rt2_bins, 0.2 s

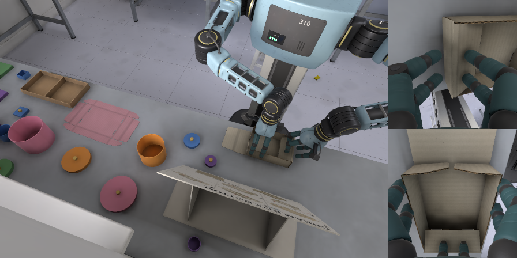R 416 87 45, 0 0 -100, -97 -25 0, 107, tips 19 -62 130, 19 61 131, -19 61 131, -19 -62 131. L 384 209 47, 6 -30 -95, 23 -92 30, 27, tips 18 23 131, 19 -21 131, -19 -22 131, -19 22 131. Base. Camera 930 138 781, -46 -32 -82, -56 83 -1

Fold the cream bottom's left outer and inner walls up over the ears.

0 128 128 128 128 128 128 44 128 128 128 128 128 128 128 128 128 128 128 128 129 126 124 149 133 129 192 128 128 128 128 128 128 128 128 128 128 128 128 128 128 128
